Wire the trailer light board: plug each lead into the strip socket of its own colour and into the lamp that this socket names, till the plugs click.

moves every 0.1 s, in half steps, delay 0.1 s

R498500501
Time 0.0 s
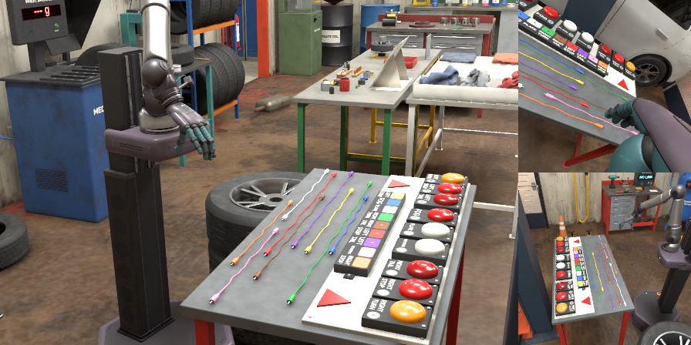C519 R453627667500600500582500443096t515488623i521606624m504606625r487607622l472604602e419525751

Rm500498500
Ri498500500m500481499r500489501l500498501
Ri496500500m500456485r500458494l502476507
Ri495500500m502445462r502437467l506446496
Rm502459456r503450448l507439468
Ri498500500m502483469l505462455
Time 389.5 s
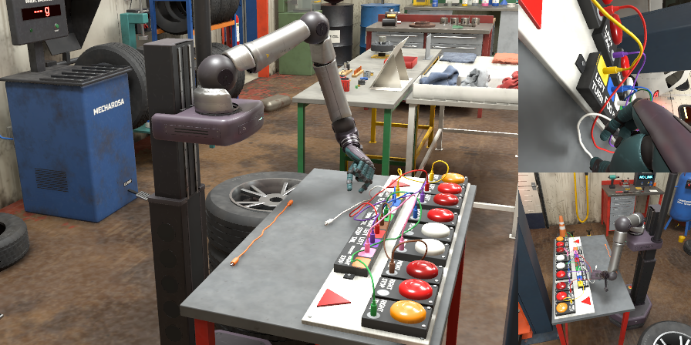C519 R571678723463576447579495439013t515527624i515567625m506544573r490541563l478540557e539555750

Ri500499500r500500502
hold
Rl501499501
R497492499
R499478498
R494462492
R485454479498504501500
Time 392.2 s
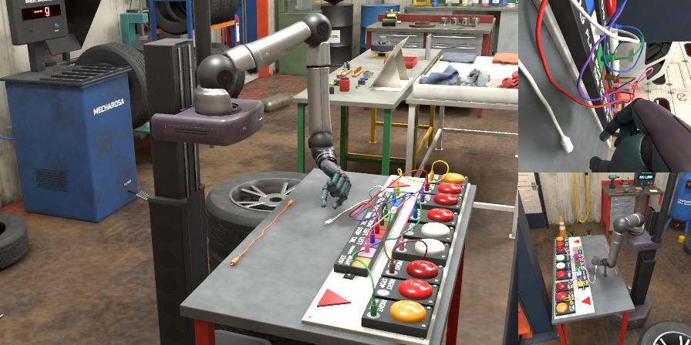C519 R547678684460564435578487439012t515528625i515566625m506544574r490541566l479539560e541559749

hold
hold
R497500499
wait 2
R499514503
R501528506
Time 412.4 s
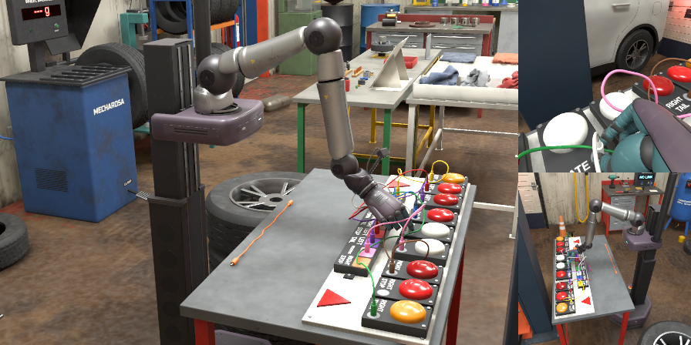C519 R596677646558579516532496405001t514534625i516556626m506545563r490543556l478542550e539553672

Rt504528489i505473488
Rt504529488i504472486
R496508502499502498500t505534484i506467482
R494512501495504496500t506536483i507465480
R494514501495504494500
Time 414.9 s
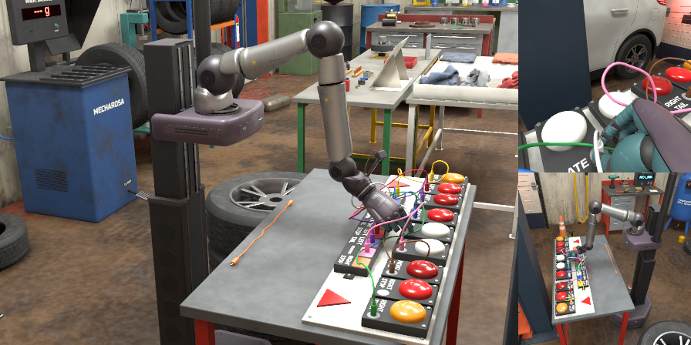C519 R596678646559579516531497405002t514534624i516559625m506544568r490542560l479540554e540554671

R494492496t501492500i498510500m500500502
R482484496t500495500i499505500m500500502r500500502l500500502
R466472490t500499500i500501500m500500502
R449452483i500499500m500500502r500500502
R435436479i500499500m500500502r500500502l501500501e458436488
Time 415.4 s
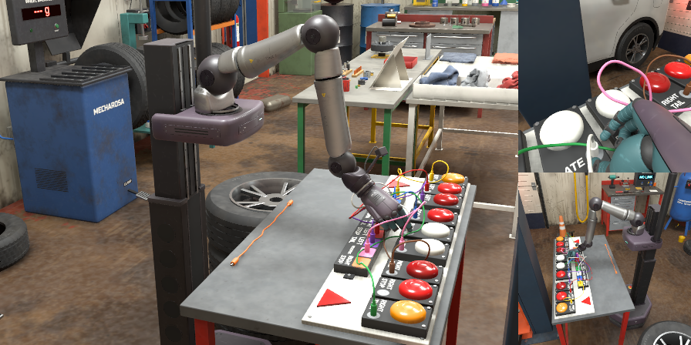C519 R592674645557580520532501405013t515527624i515567625m507543572r490541565l478539559e535548668

R418430477m500500502r500499501e449430483
R407432476r500499501e441432481
R394440473l500500501e435438470
R390448473e432446467
R386456475e430454464
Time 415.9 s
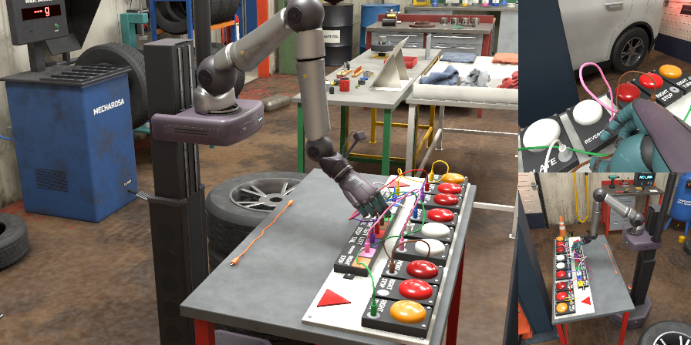C519 R574661639557580520532501405013t515527624i515566625m507543574r490540566l479539560e524535664

R384462476
R385464478
R391466479500500500500
R405470481
R425476485
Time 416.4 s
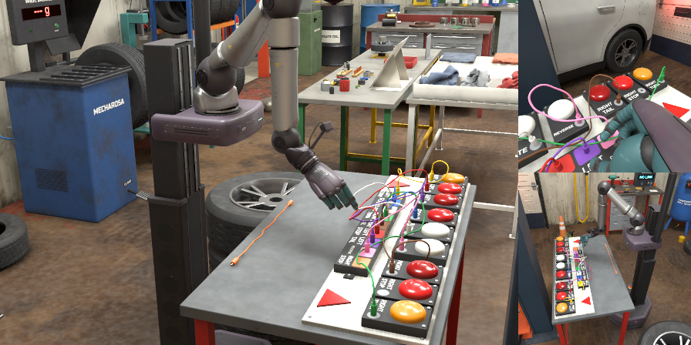C519 R552654635557580520532501405013t515527624i515566625m507543574r490540566l479539560e510527658

R451486491
hold
hold
hold
hold
R494498510500508504500
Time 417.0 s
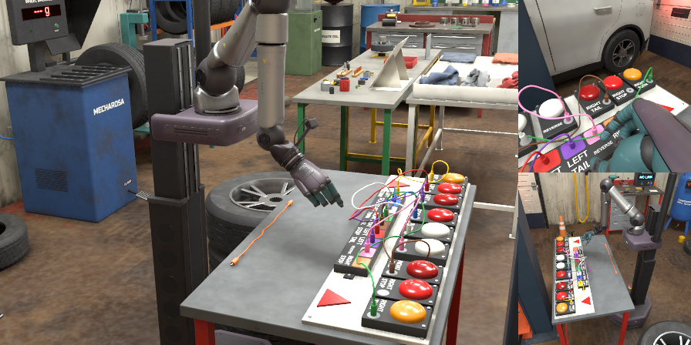C519 R546652634557580520532501405013t515527624i515566625m507543574r490540566l479539560e506526656

R490498521498514510500
R488498533496526518500
R487498540496532522500
R486500548495538525500
R483502551496540527500
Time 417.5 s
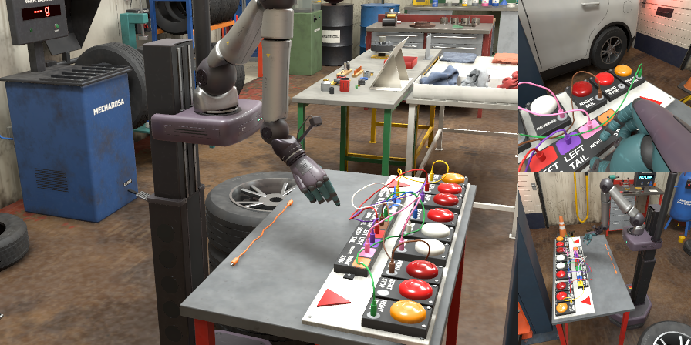C519 R544652638552585511518502402013t515527624i515566625m507543574r490540566l479539560e513522668

R483504556498542528500
R482506561499542530500
R481508564502542530500
R481510568504542529500
R483510567506540526500
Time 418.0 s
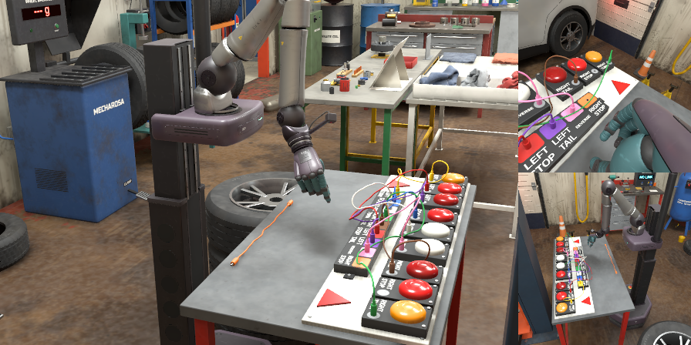C519 R540654648535594498489501401013t515527624i515566625m507543574r490540566l479539560e525520694

R486510565507536523500
R487510563508534521500e511504588
R486512565508536521500e500498536
R482514570511538521500
R477518574513540525500
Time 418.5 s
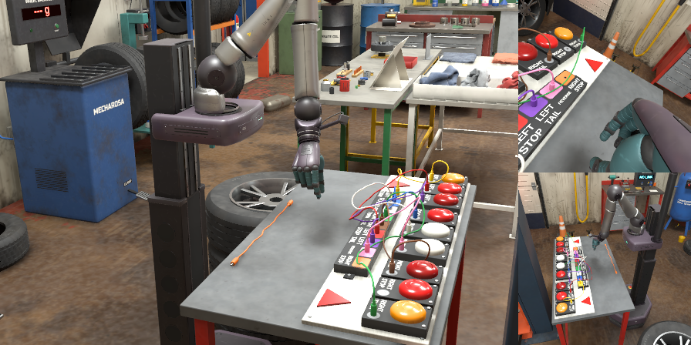C519 R537656661519598495465502406013t515527624i515566625m507543574r490540566l479539560e527520710

R476520580515542526500
R475520583518542527500
R473520583520544526500
R475520583521542523500
R476522580522542520500
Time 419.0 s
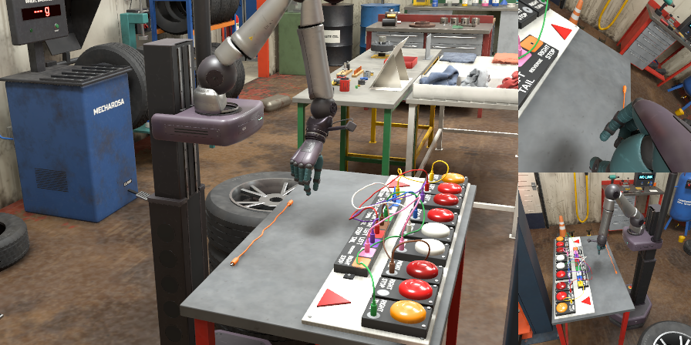C519 R532660678502600502439503421013t515527624i515566625m507543574r490540566l479539560e529522702

R475522578522542520500
R476524575523542519500e517536428
R476524573524542517500e514542408
R478524572526542516500e509550390
R478524567525542514500e504556385
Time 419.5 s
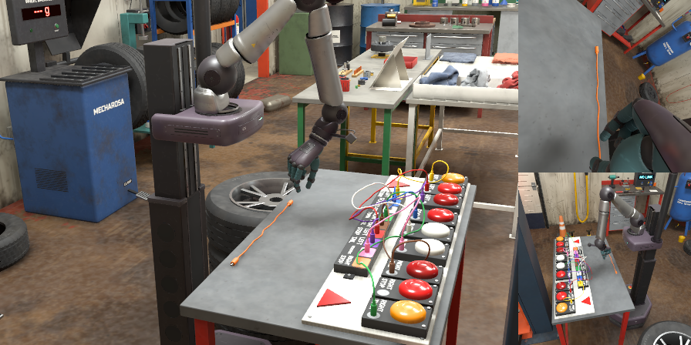C519 R527665694491598518419504442013t515527624i515566625m507543574r490540566l479539560e532529688

R478524567527542513500e498564382
R478526563526542511500e490570379
R477526561527542509500e482578377
R479526556528542506500e472586375
R480526553530542505500e460590374
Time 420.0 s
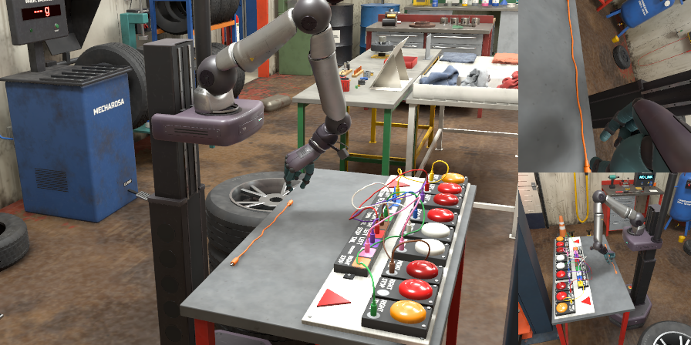C519 R523670708491592538405504468013t515527624i515566625m507543574r490540566l479539560e530543665

R483526549530542505500e451598377
R482526545529542503500e436604380
R484524539530542501500e419608382
R483524533529542499500e409608392
R487524527529542496500
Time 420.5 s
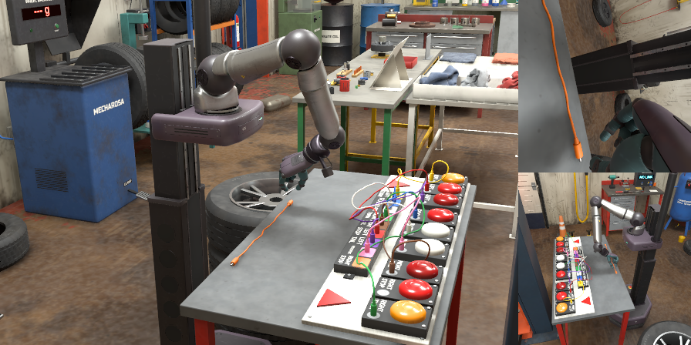C519 R520675718503583556400505498013t515527624i515566625m507543574r490540566l479539560e518564641

R489524522527538495500
R490524516521532496500
R492520511514522497500
R495514507
R497506504504506498500
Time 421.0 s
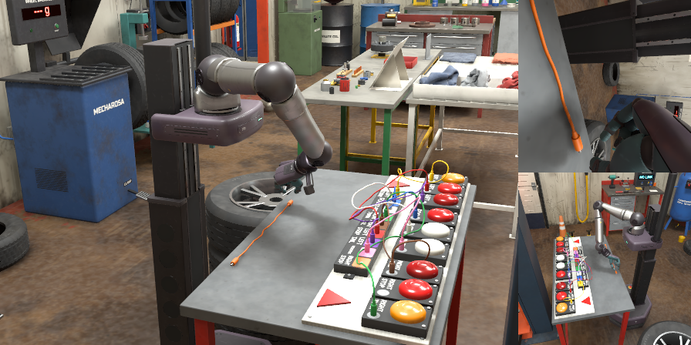C519 R519679722518573566402505521013t515527624i515566625m507543574r490540566l479539560e505576631

R498502501502502499500
R498500501
hold
hold
R497504499505504504500e484520490
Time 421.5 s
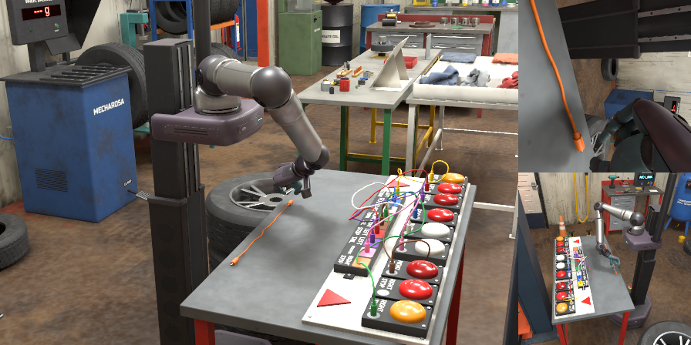C519 R519680722520572566403506523013t515527624i515566625m507543574r490540566l479539560e505577631

R497510499510510511500e462550479
R496520497518518518500e444576475
R498528496524522521500e428598474
R498534496523522519500e430600482
R497538499519516515500e444590491
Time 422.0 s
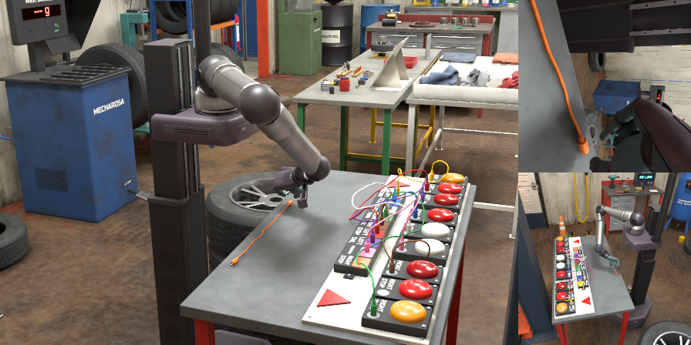C519 R519683722520566572406492533013t515527624i515566625m507543574r490540566l479539560e495591627

R497534499510510511500
R498528501
R498516501501502502500
R498508501
hold
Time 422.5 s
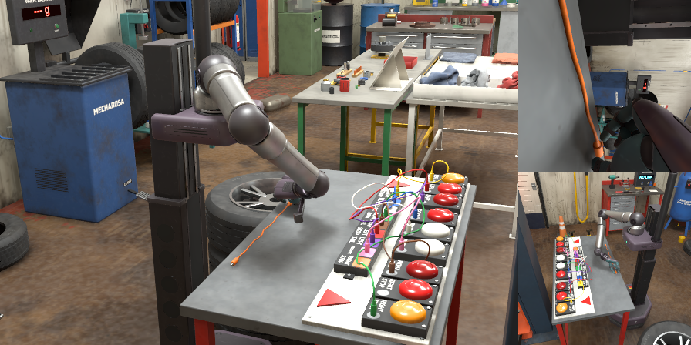C519 R519688722520564575408486537012t512528624i515566625m507543574r490540566l479539560e490599627

Rt504500500
hold
Rt505499500
R498504501t504504501i500496500
R498510501t503504501
R498514501i500495500
Rt504506500i500495500
R497510504t506506500i501495500
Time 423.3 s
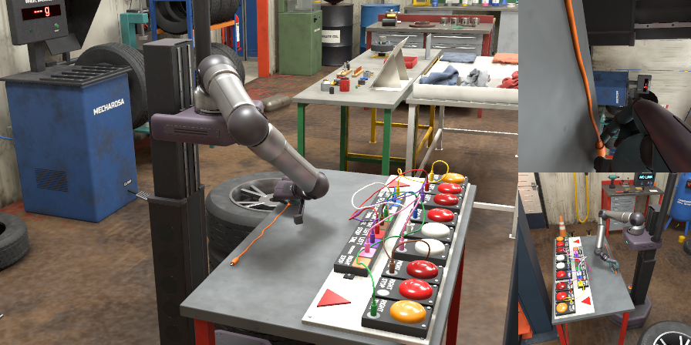C519 R519689721520563575408487537007t509531624i515562625m507543574r490540566l479539560e490600627

Rt506507500i501494500
Rt506506500i501494500
Rt505502500i501493499
R502508504t506508498i502490497r500500499l500500499
R502498504t506518493i503481492m500500497r500500497l500500497
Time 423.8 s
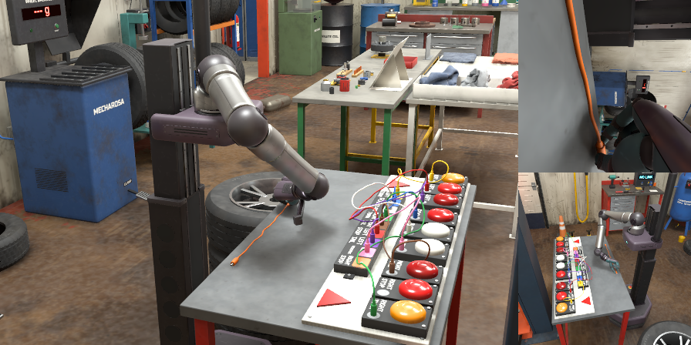C519 R519689721520563575408486536002t510535625i515560627m507543574r490540566l479539560e490600627

R502488504t507526489i505473487
R501472502m500500497r500500497l501500497
R499460503t506523491i505476489m500500497r500500497l501501497
R498460501t505516495i502484494m500500497r500500497
R498468501t505512497i501488496m500500497r500500497l500500498
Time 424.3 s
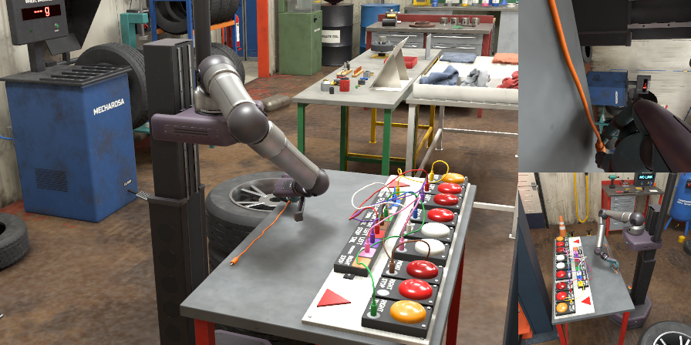C519 R519685722520564574408486537000t511537624i516558625m507544569r490540561l479540555e490596626

R498480501t505512496m500500497r500500497l500500498
Ri502488496m500500497l500500498
Rt503513496m500500497r500501498l500501498
R498498501
Rm500501498l500501499
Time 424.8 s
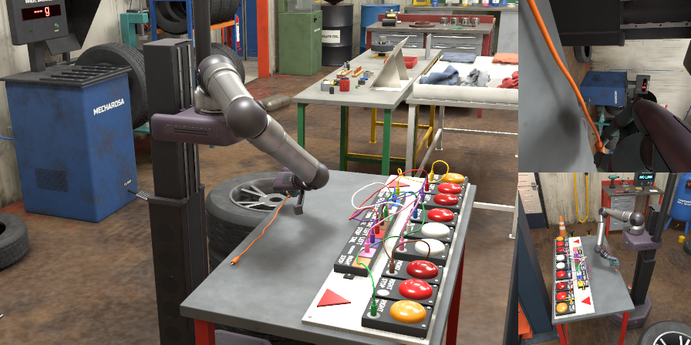C519 R519682722520564574408486537000t512536624i516558626m507544565r490540558l479541552e489594626

Rr499501499l500501499
R501492493496494502500
R505484484492488502500
R510476470484476504500t502513496m500500499r500502499
R512474458478468505500
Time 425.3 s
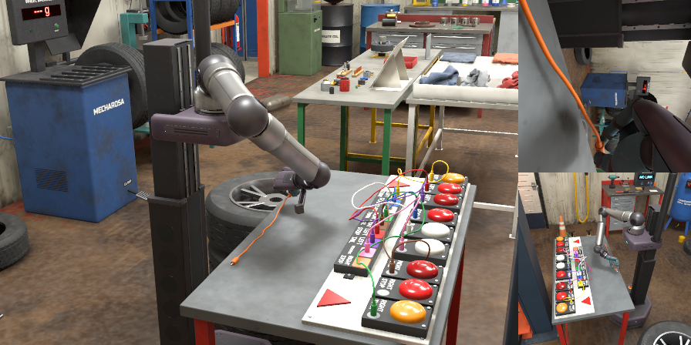C519 R519680720517566574407487533000t512536624i516558626m507545563r490541557l478542551e493591626

R517472444473462505500
R518472435471460504500
R522474424470458502500
R523474414470458499500
R525476404470458498500t503514495i502487495
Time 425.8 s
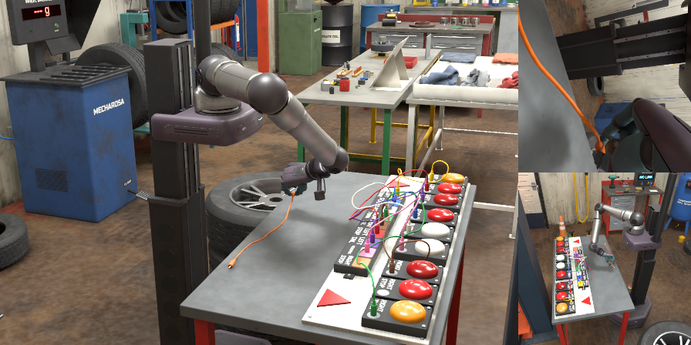C519 R522676707497578562401488510000t512536624i516558626m507545563r490543556l478542551e506576631

R526476397470458498500
R527476390469456496500t503515495i502486495
R529476384470456493500t503518494i502483494
R529478380470456490500t504520492i503481492
R528478378470458490500t505523491i504478491
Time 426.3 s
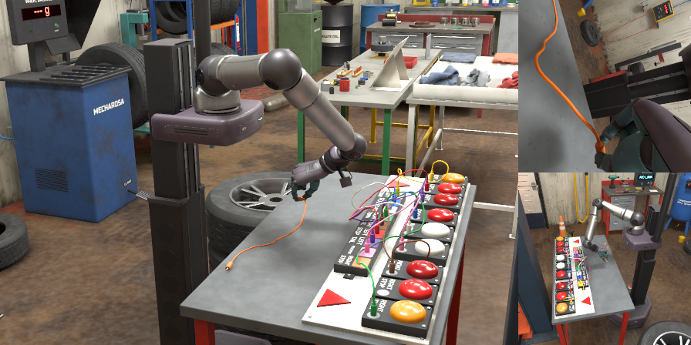C519 R527671685484590542402491483000t511536624i516558626m507545563r490543556l478542551e511563637

R528478375472458490500t505525490i504476489
R528478375471458488500t506526489i504475488
R528480375472458485500
R528480375473458482500i502476489
R528480378475458481500
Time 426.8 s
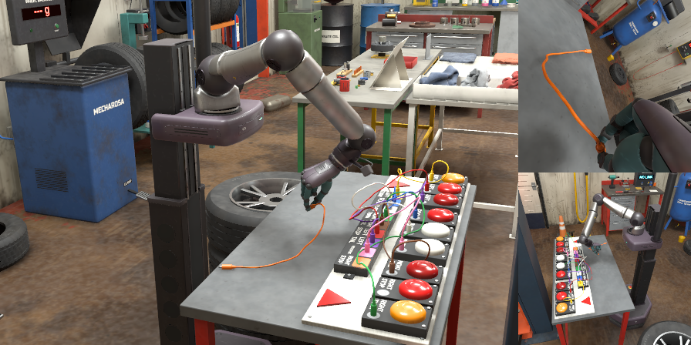C519 R533668659483597519410493457000t507538623i518557625m507545563r490543556l478542551e511553640

R526482384475458481500t511524490
R526482388477458481500
R524482393477458478500
R523482401479456477500
R521482409481456476500t512524490
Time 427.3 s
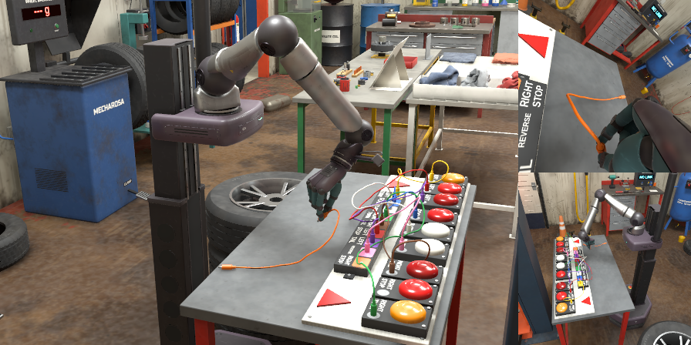C519 R540664635494600500425495434000t507538623i518557626m507545563r490543556l478542551e507545641

R521484418483456475500
R520486425483458475500
R518488430484458472500e457478491
R516490435485458471500
R514494444489458470500t512525490
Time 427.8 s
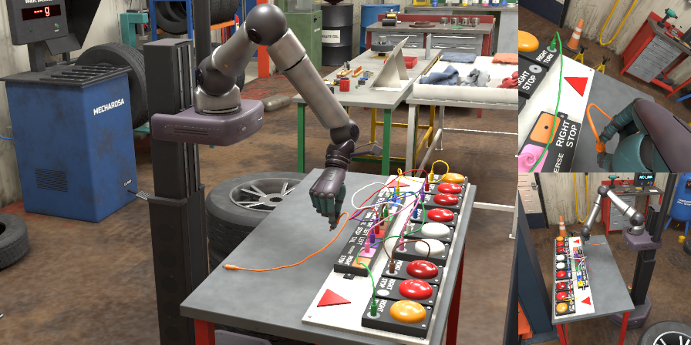C519 R545662618513599489448497415000t509538623i518557626m507545563r490543556l478542551e499540641

R515496450490458471500
R512500458492458471500
R512504462493458470500
R510510468495458469500
R508516471498458470500e415540456
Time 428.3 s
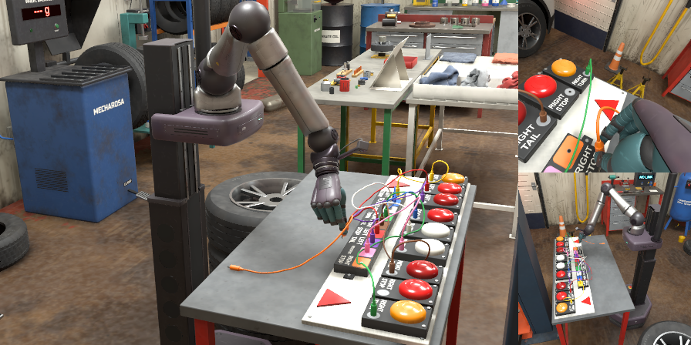C519 R549661608536593490474500403000t513537624i517558626m507545563r490543556l478542551e489540636

R506522477498458470500
R508526480500458469500
R508534485502458468500
R507540487502460470500t505526489
R503540492502470477500
